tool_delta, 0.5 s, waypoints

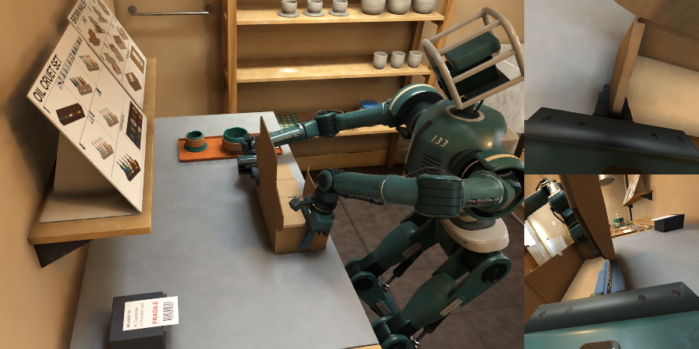R 15 801 1168, 17 0 -99, -99 0 -17, 2. L 136 845 938, -30 95 -6, -20 0 98, 10. Base. Camera 1728, 2 55 83, 100 -3 0

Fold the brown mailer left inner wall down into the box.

R498503492500492500536 L499497511501505500490 B500500500
